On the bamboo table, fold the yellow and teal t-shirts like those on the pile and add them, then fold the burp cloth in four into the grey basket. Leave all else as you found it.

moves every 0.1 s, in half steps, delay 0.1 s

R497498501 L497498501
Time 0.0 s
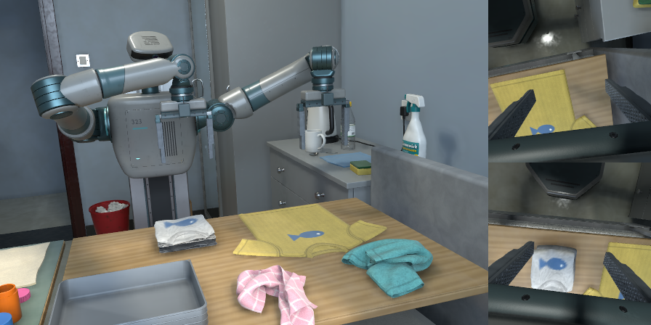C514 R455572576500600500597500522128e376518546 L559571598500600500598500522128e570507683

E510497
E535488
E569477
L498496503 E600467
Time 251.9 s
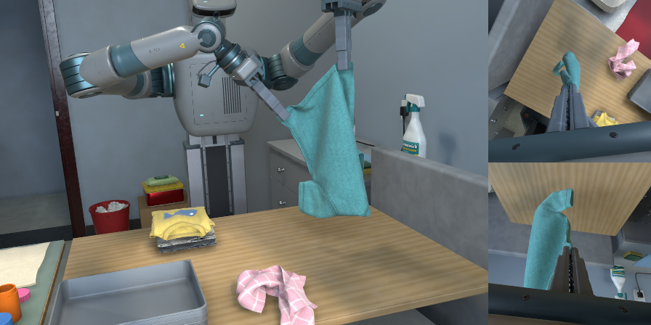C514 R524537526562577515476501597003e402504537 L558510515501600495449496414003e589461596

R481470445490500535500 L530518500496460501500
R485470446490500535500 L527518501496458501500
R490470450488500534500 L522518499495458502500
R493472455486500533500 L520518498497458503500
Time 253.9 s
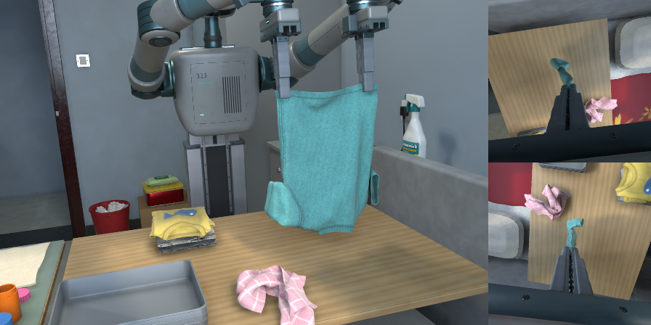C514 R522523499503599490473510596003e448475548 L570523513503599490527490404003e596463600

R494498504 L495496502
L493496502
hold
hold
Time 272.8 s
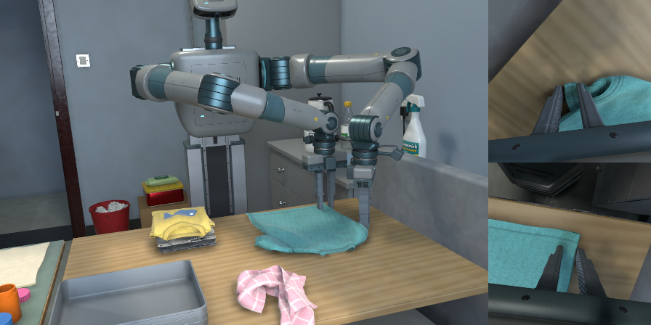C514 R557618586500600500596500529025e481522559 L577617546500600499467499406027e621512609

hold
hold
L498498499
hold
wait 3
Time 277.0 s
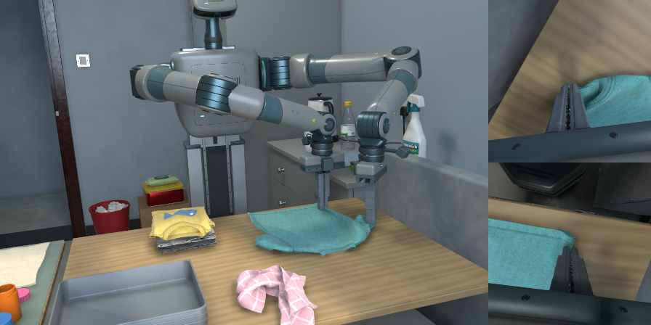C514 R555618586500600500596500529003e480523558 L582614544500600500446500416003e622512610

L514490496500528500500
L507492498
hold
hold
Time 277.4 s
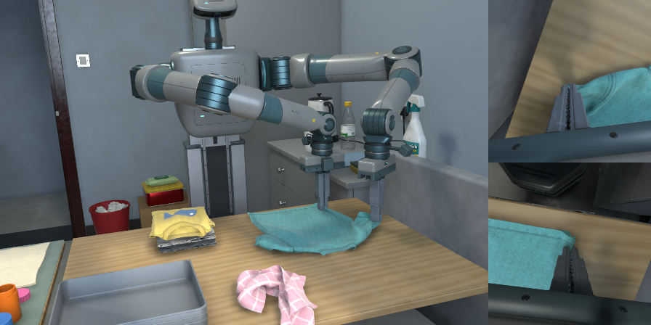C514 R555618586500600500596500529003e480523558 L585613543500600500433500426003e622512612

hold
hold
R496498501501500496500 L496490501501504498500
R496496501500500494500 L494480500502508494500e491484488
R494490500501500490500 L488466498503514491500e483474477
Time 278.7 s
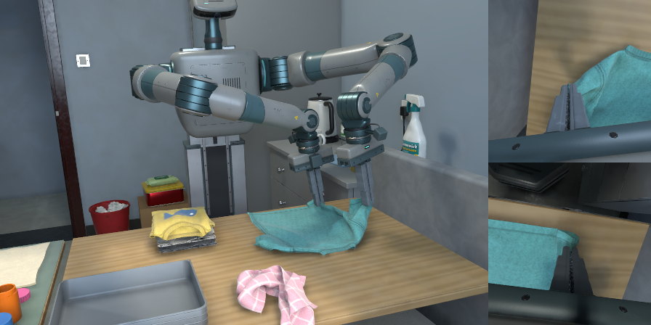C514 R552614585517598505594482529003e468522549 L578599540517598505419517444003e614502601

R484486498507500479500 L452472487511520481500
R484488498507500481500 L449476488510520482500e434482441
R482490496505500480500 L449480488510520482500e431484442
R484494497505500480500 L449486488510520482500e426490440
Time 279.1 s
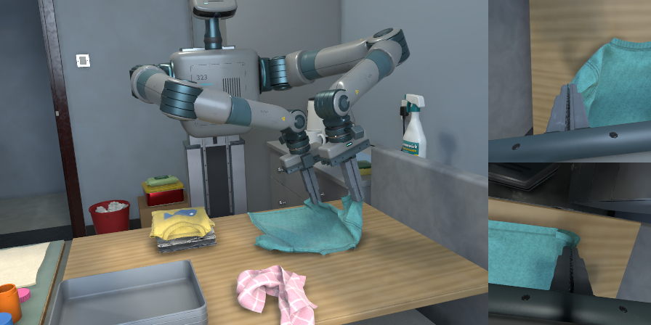C514 R550612585528596508592471528003e459523545 L570595538528596509415529455003e605499592

R482496498507500479500e440520479 L447492488513518481500e423494441
R482498498507500479500 L445498487513518481500
R482498498507500479500 L446504485513516481500
R484498498505500480500 L447510488512514483500
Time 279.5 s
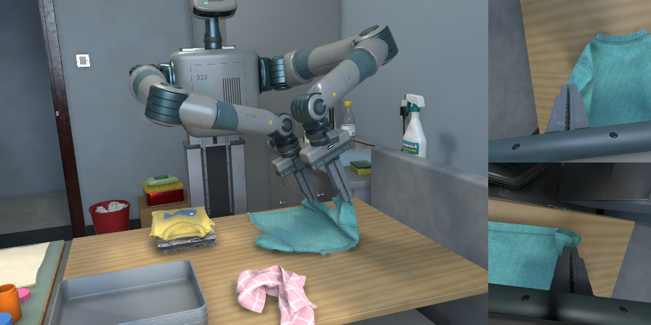C514 R548612584538592511588460526003e449526542 L562594535538592512415540466003e593497583

R484498498505500480500 L451514489512512483500
R484500497505500480500 L451518489512512483500
R484500497507500481500 L453520488510514482500
R484500497507500481500 L452524487510514482500
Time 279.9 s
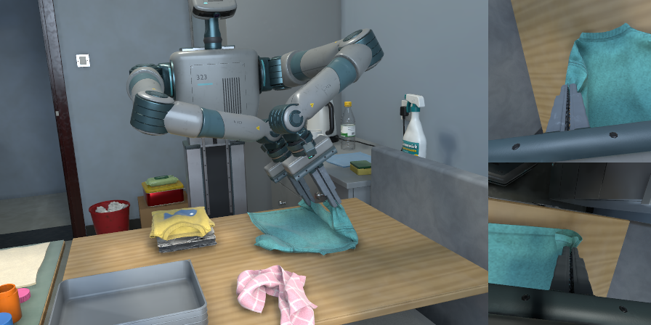C514 R546612583548587514583450525003e440531540 L555597533547587515417550475003e581499575

R484500498507500481500 L453526488512514485500
R484502498505500480500 L455528488511512487500
R484504498505500480500 L458532492511510487500
R485504499504500482500 L461534490508510488500
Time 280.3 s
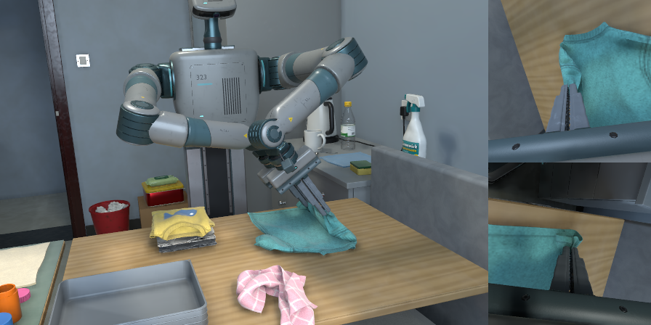C514 R543612582556581517578442523003e431536539 L548602531555581517420558485003e568505569

R487506500504500482500 L463538491508508488500e429542479
R488506498504500482500 L465540492508508490500e432542482
R487508500506500483500e454528505 L468542493510508491500
R490506499505500485500e462522506 L474538495507508492500
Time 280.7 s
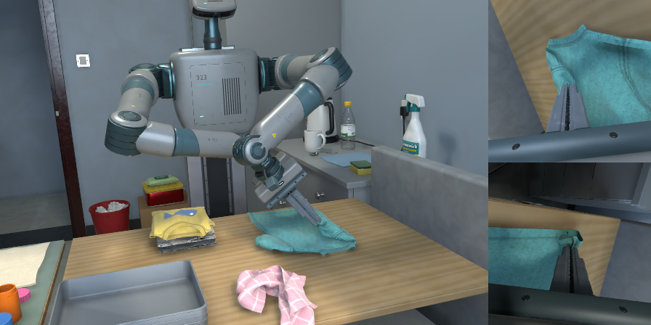C514 R541613582564575518572434522003e422543539 L542608529561577519423563491003e557511565

R492506499504500489500 L480530495506506494500
hold
L496508501
hold
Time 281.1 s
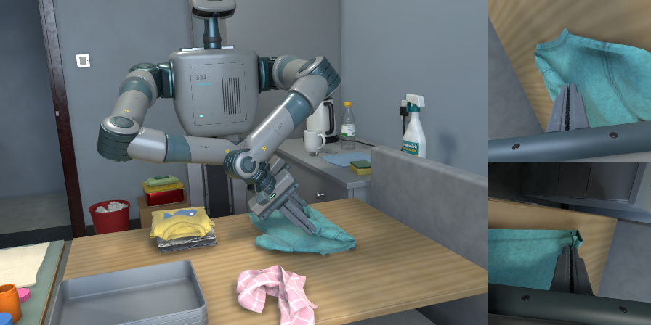C514 R540614581568571520568429520003e417546540 L539613528564574520425566496003e549517564

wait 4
R501500503 L501498503
R502500505 L503498503
hold
hold
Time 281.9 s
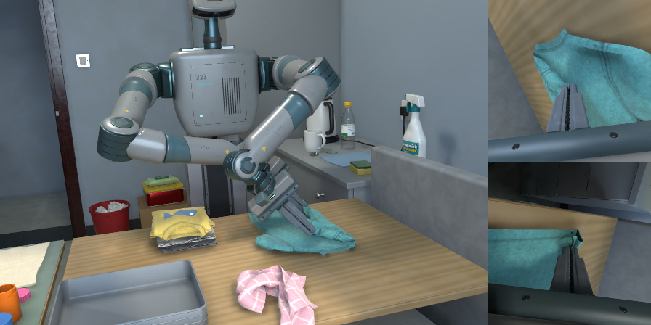C514 R540614581568571520568429520003e417546540 L539613528564574519425566496003e549517564

hold
hold
R492488499500500500515 L494486500500500500515
R482476496500500500520 L484474498499500502520
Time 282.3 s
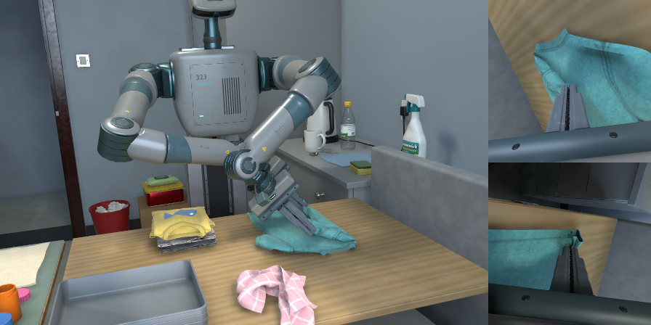C514 R540614582568571520568429520003e417547540 L539613529564574519425566496006e549517564

R465462492498500506500 L467460492496498505500
R449452488496500511500 L450452486492496510500
R440448485492500523500 L440450479487492519500
R436450484491500533500e505384479 L438452472484488528503
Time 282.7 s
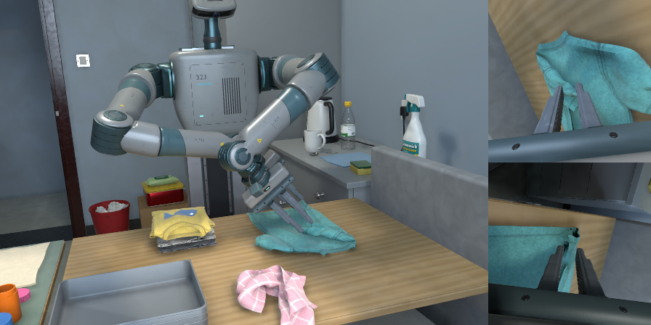C514 R534609580566573519570432521023e414542539 L534607527562577518423563494023e548514563

R436454484489498538500e523374483 L439458468481484536500
R435456486487498542503e528372487 L442460467480484538500
R433456485487498542500 L446462468478484537500
R429454485488500545500 L449464471478484537503
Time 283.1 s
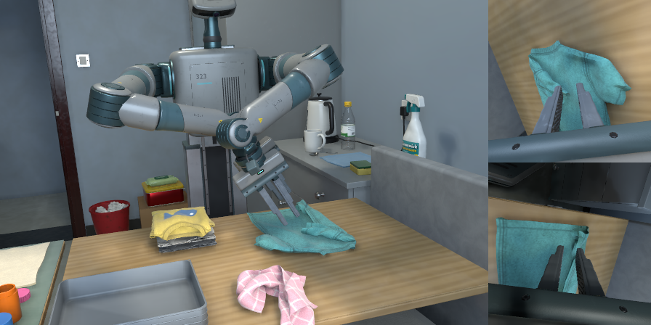C514 R524602577550585514582448525026e415524536 L524601521545588514414547481026e551508564

R424452486489500543500 L451464476481484536500
R420450487487500542500e521394507 L457462478485486537500
R415450487488500540500e513400511 L460462482487488536500e545488516
R413450488488500540500e510406514 L464464483487490536500e546490514
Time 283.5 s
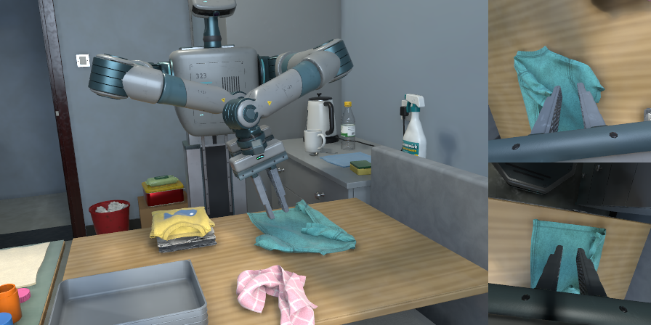C514 R512594574530595508591469528026e418506536 L516595517526596508409527470029e558505566

R412450490489500538500e507416515 L467466486488490534500
R413452493490500539500e507424515 L470470487489490532500
R424460494491500533500e505436515 L479476493490492528500
R437468497493500527500 L485480495492494523500
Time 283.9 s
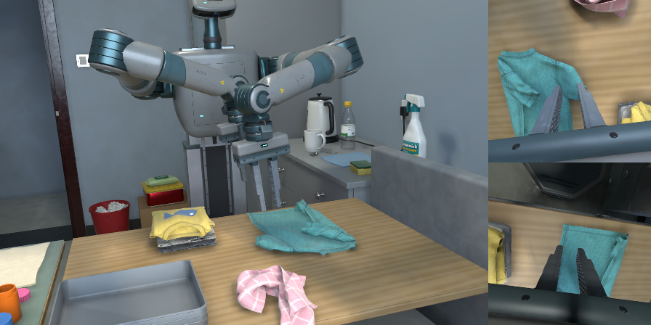C514 R499587572510599502595490529026e419492538 L511590515508600502407508464029e566503569

R460480499
L496492501497498508500
hold
hold
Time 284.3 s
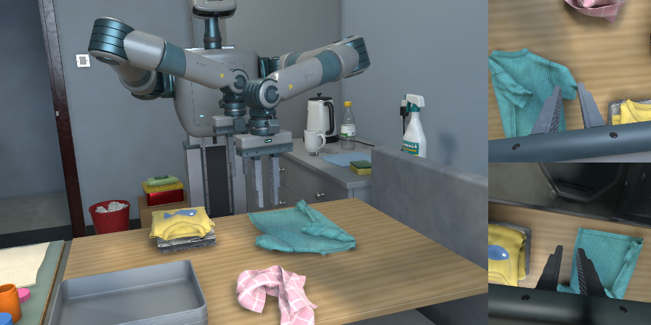C514 R493584572501600500596499529026e420485540 L510588514500600500408500462029e571503570

hold
hold
R510510497 L497504508500498500500
R520524490 L494512511500494500500
R536546483 L490528518500492500500
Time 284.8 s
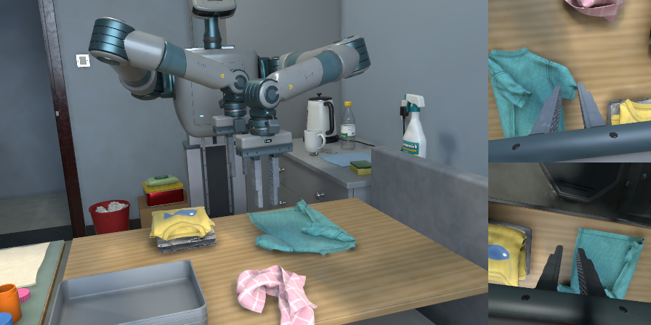C514 R493584571500600500596500529026e420485540 L510589514500600500408500461029e572503571

R546564478 L486542521500488500500
R548580479 L486556523500486500500
R541588481500500500500 L488564521500486500500
R527594488e537570492 L490574516500486500500
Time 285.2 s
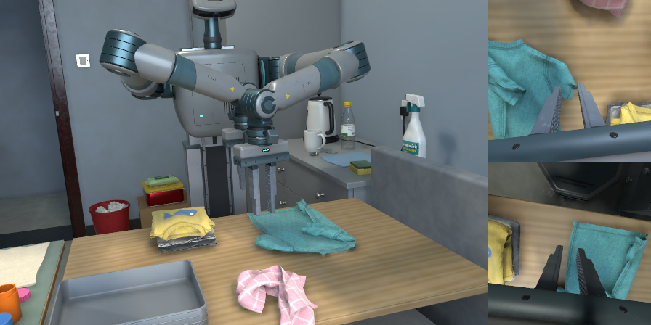C514 R500595568500600500596500529026e427493539 L508596517500600500410500456029e571506570

R515596495500500500500e530568494 L494580511
R507586498 L496576505500494500500
R502568501 L499564504
R502542501 L499540502
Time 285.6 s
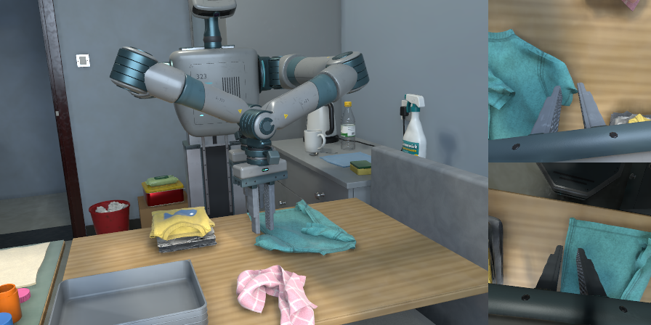C514 R503609567500600501596500529026e432504538 L507608518500600500413500451029e570513569

L499520502
R499506502
hold
hold
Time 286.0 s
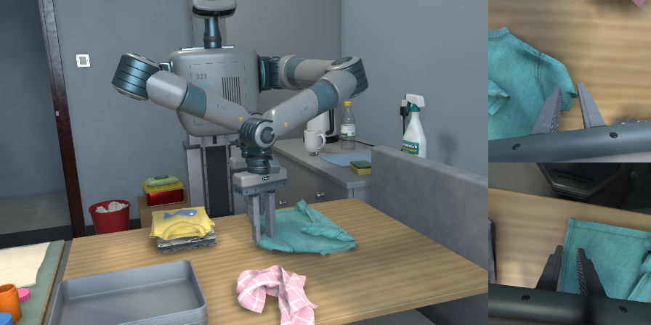C514 R503613566500600500596500529026e433508537 L507612518500600500413500451029e570517569

hold
R500514500 L504516501
R502526501 L507532498e492520497
R501528503 L507534498
hold
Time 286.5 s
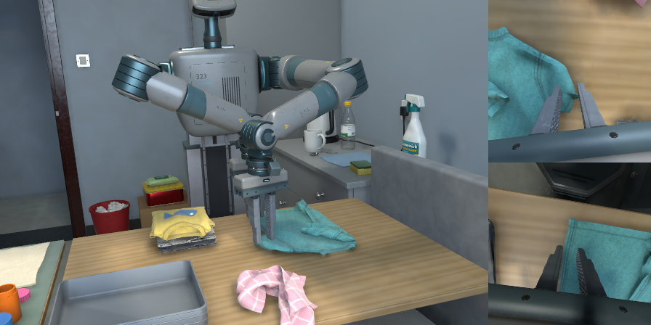C514 R503615566500600500596500529026e433509537 L507614518500600500413500451029e570518569

hold
R499500502
L499498504
hold
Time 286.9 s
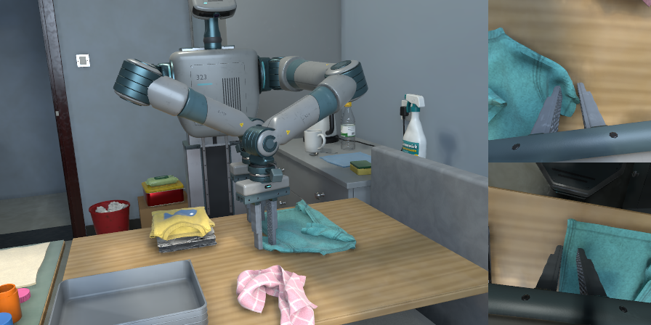C514 R503617567500600500596500529026e434511537 L508617518500600500413500451029e569519569

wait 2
L499500502
R499500502 L499502502
L499504502
R499502502 L499504502
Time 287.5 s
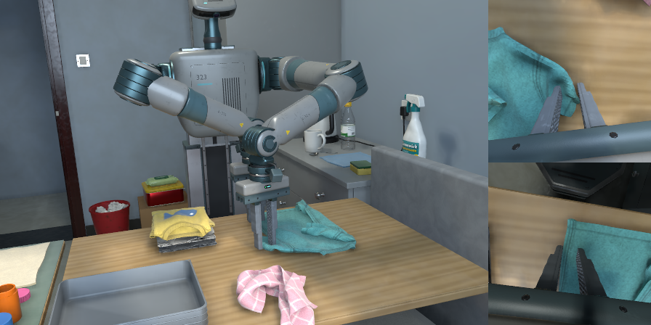C514 R503618567500600500596500529026e434511537 L508617518500600500413500451029e569519569

L499506502
R499502502 L499506502
hold
hold
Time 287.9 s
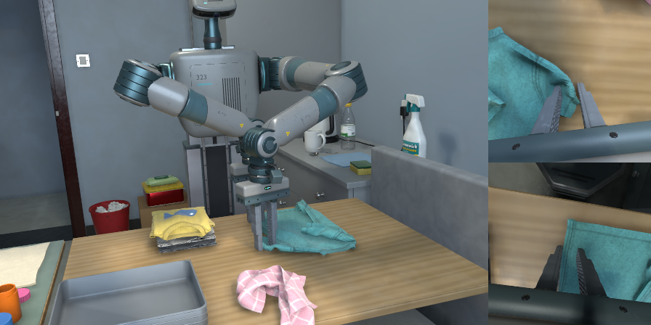C514 R503618567500600500596500529026e434511537 L508618518500600500413500451029e569520569

hold
R499502502
R499502502500500500495 L499504502500500500496
R501502503 L501504503
R501502503500500500496 L502504505500500500493
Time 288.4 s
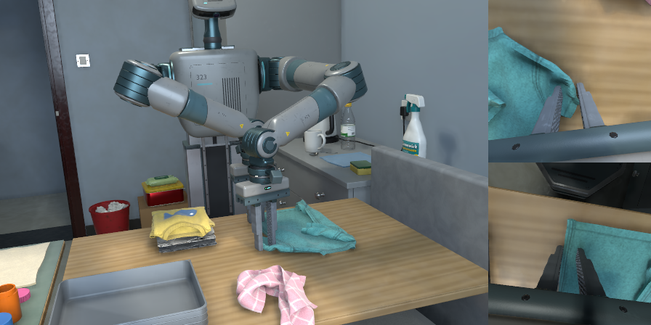C514 R503618567500600500596500529021e434512537 L508618518500600500413500451025e569520569

R504502501
R504502501500500500495 L504504506500500500496
hold
R503502503500500500497 L504502506500500500495
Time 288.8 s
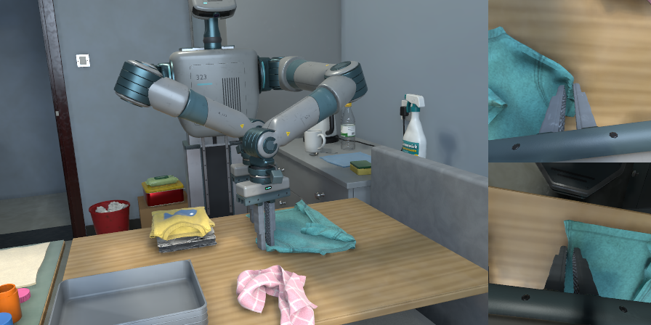C514 R504618567500600500596500529012e434512537 L508618518500600500413500451014e569520569

R505502504 L506504506
R505502504500500500497 L504504506500500500497
L507504505
R503502503 L507504505
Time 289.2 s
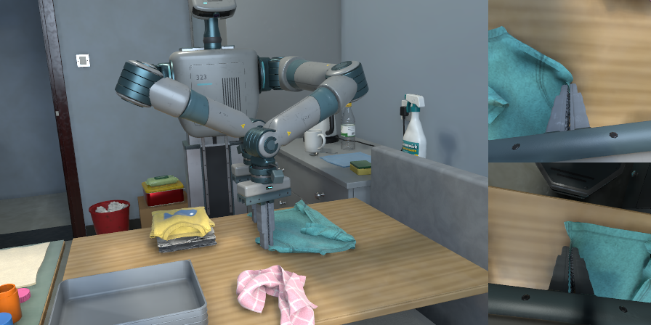C514 R504618567500600500596500529004e435512538 L509618519500600500413500451003e570520569

R503502503 L507504505
R503502503
R503502503500500500490 L504504506
hold
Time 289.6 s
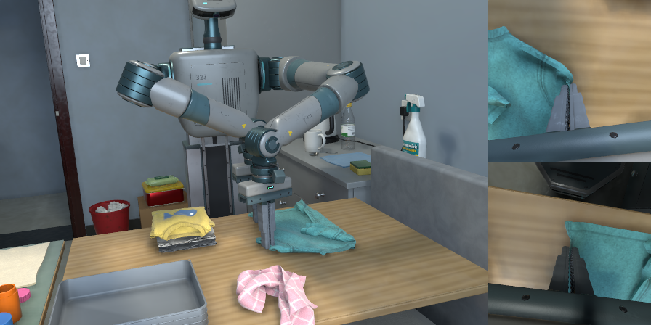C514 R505618567500600500596500529004e435512538 L510618519500600500413500451003e571520570

hold
hold
R501498503499500504500 L503496503499500502500
R501494503498500506500 L505488504498502506500
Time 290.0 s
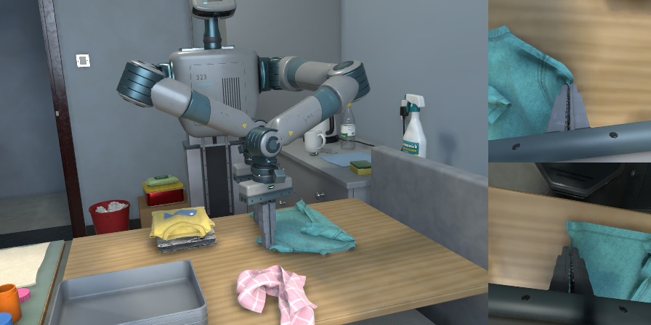C514 R505618567500600500596500529004e436512538 L510618519500600500413500451003e571520570

R505490504496500511500 L509478505496506511500
R507484505495500515500 L513466507493510514500
R509480505494500517500 L516460508492510516500
R509478505493500519500 L520458509492512516500
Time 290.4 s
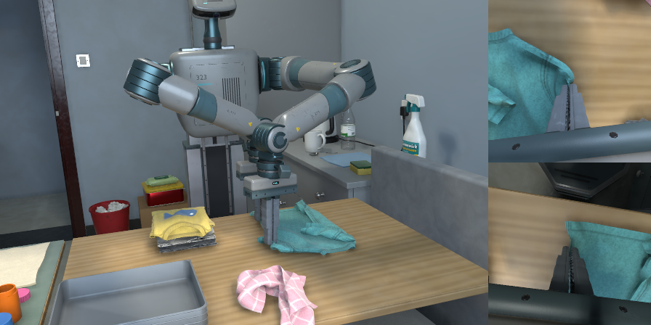C514 R506617567495600499596505529004e440511539 L511616519495600499412495453003e576519572

R509480505493500519500 L522460510493512519500
R511482504493500519500 L525464509493512519500
R511484504495500520500 L528468510494510517500
R513484505496500518500 L530470511494510517500
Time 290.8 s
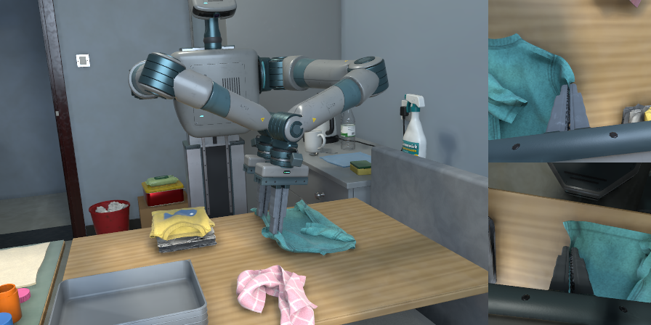C514 R508614568484599495594517528004e449508541 L515609521484599495410483460003e586517577

R514486507494500517500 L534472512493510514500
R514488507495500515500 L533476514492510516500e554502538
R514492507494500517500 L535482515492510516500
R516494508494500517500 L537488515492510516500
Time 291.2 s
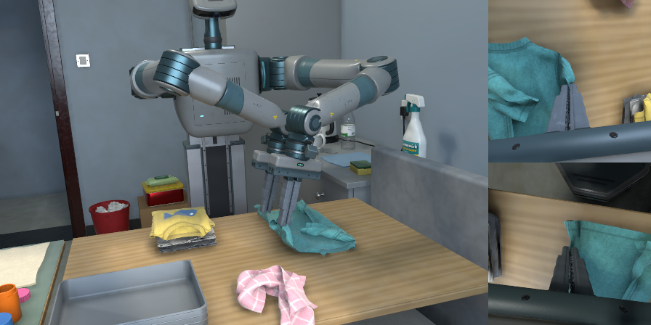C514 R510612569475597493592526528004e457507545 L521605523476597492410474466003e596517583

R517496506493500519500 L538496513492510516500
R517498506493500519500 L538500513491512518500
R517500506493500519500 L536506513490512518500
R514500507494500517500e551526529 L536510513490510518500
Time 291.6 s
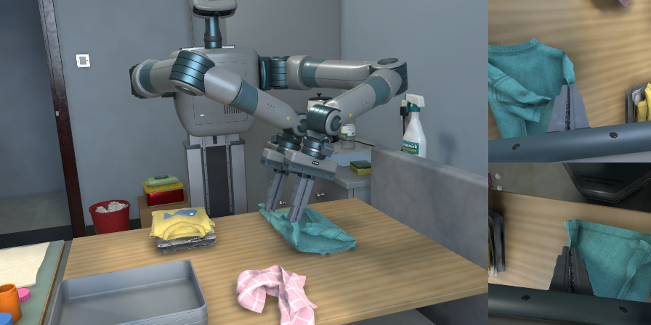C514 R513612569466594490590535527004e466507549 L526604524467594490410466472003e605519591

R516500508494500517500e546536527 L536512513490510518500e544534550
R516502508496500518500e546544527 L536514513490510518500
R516502508496500518500e544544526 L534514512490510516500
R514506507494500517500e541546527 L532520511490510516500e522524529
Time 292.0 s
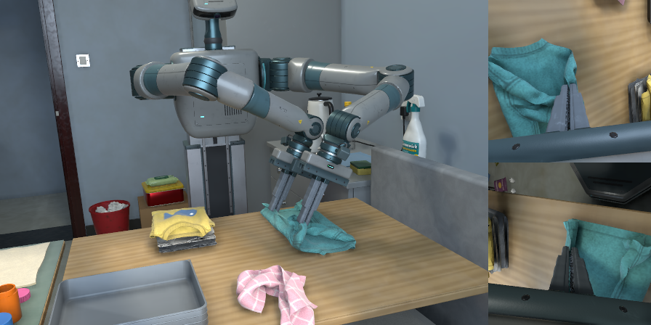C514 R516612570456589487585546526004e474512553 L533606526456589486413454480003e613525599

R514508507495498515500e537546526 L530524513490510516500e526540541
R513508507495498515500e535546527 L526526509490508516500
R511508506496500511500 L522526510492506512500
R509506505497500509500 L517520506492504510500
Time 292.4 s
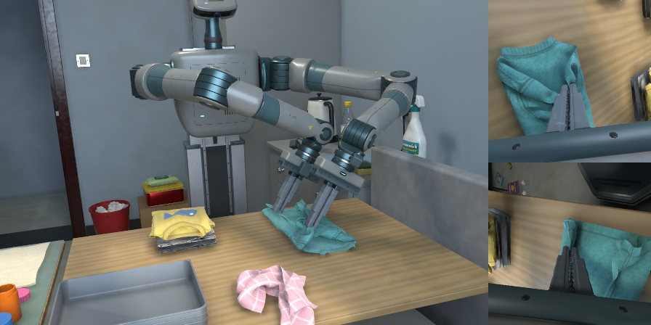C514 R519614571449585485581553525004e480518557 L538610528448584484417446487003e618530606

L509512505
hold
hold
hold
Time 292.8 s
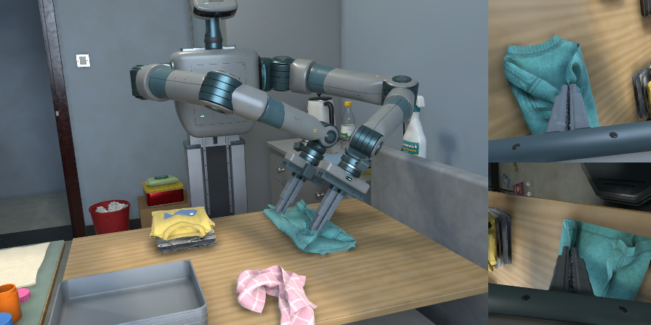C514 R520614572446583484579556524004e483521560 L540613528445582483418443490003e619534610

hold
hold
hold
R496498501 L496498501
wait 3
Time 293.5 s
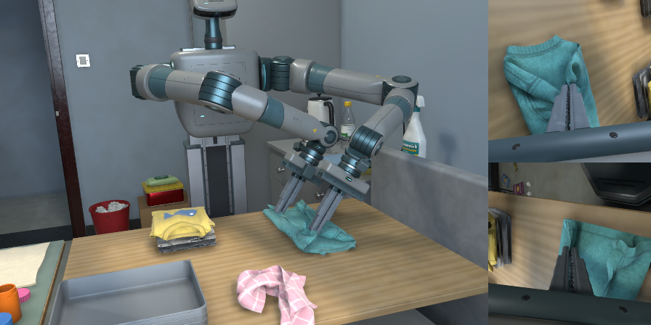C514 R520614572446583484579556524004e483521560 L540613528445582483418443490003e619534610

hold
R501492503500500494513 L499490502501502498514
R505484504503500486519 L505482504501502496519
R513466505507498475500 L516462508503500492500
R519450507511494470500 L531448513507496487500
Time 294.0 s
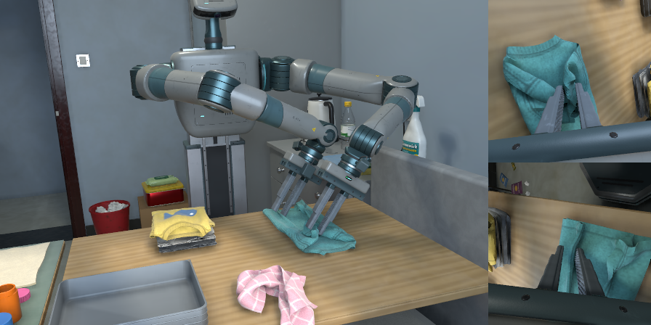C514 R520614572447584484580555524023e481520559 L540612528446582483418444490022e619533609

R511440506513484469500 L543438517512486483500
R497438503517476470500 L548440521517478481500
R482438496518468473500 L550444522520472479500e508438503
R471442492518466474500 L550448522520470479503e506440502
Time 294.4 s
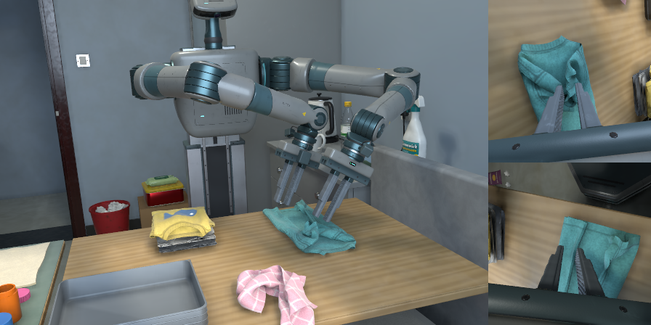C514 R522606572464592487586538533023e472513552 L546604530453587485415451482022e622526611

R464444489517466476500 L548450521520468479500e506442502
R458448487517466476503 L546454525520468479500
R456450487519466477500 L546456525520468479500
R456454487519464477500e389480465 L544458526519468481500
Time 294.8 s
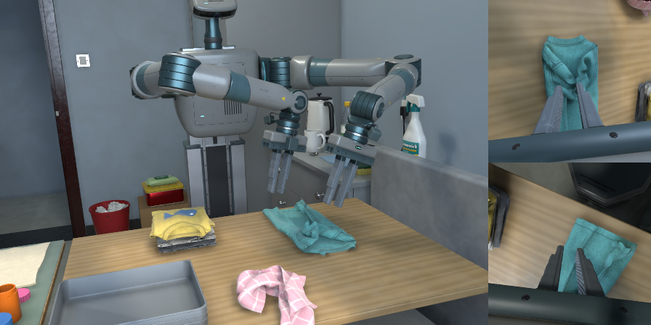C514 R517597571479597491582522552026e456508544 L554596534465593488415463463025e623517612

R456458487515464482500e403482474 L541462527519466483500
R459460485510462489500e420484480 L539466527515462486500
R460462486506460494500e436484488 L539468529512458489500
R463462485503460497500e444484491 L537466528510456491500
